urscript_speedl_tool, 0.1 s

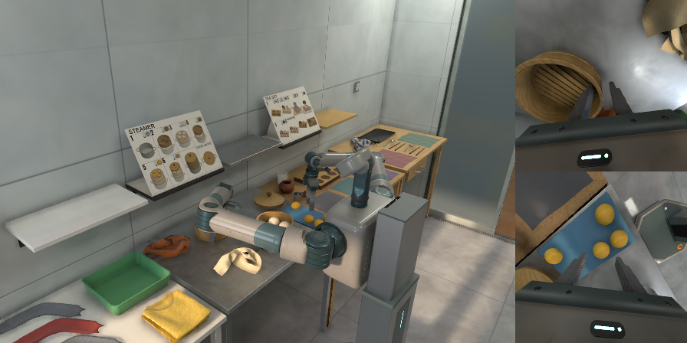R 292 1018 1885, 0 100 0, 9 0 -100, 70. L -210 1093 1676, -26 97 -2, 9 0 -100, 40. Base. Camera 1126, 1 40 92, 100 -1 0

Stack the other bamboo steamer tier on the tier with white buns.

speedl(in_tool([0.000, 0.000, 0.000, 0.00, 0.00, 0.00]), a=5) # right
rq_move(116) # right
speedl(in_tool([0.001, 0.007, 0.000, 0.00, 0.00, 0.00]), a=5) # left
rq_move(255) # left
set_base([0.000, 0.000, 0.00])
